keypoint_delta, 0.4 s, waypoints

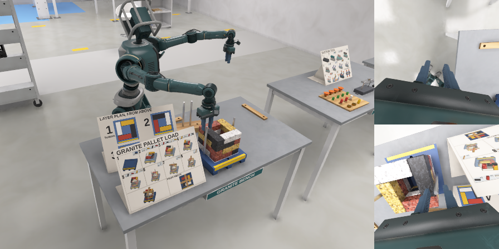R 143 793 1167, 2 100 -1, -84 1 -54, 32. L 360 761 2068, 0 100 0, 30 0 -96, 32. Base. Camera 1034, 3 56 83, 100 -5 0

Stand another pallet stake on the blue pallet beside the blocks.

R492458535501500507501500492 L500500500
